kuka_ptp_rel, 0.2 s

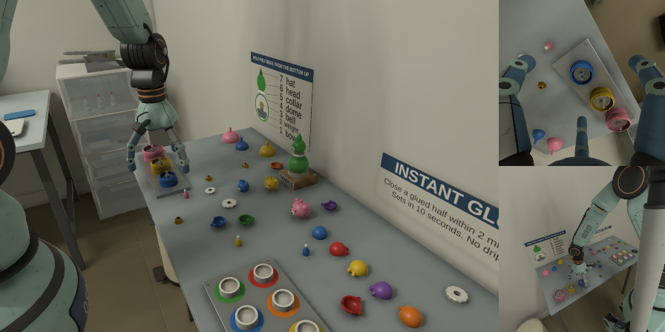R joints -39 16 127 -12 31 -65, 272 238 879, 0 -1 -100, -42 91 -1, 133, tips 0 -74 147, 65 37 147, -65 38 148. Torso joints 239. Base. Camera 145 -501 1239, 38 79 -47, 89 -45 -4

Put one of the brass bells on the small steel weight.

PTP_REL {A1 0.45, A2 -0.36, A3 0.60, A4 0.01, A5 -0.29, A6 -0.42}
GRIP(117.9)
SET_thumb({thumb_x 0.0, thumb_y 2.3, thumb_z -0.6})
SET_index({index_x -4.3, index_y -2.6, index_z -0.5})
SET_middle({middle_x 3.9, middle_y -2.1, middle_z -0.5})
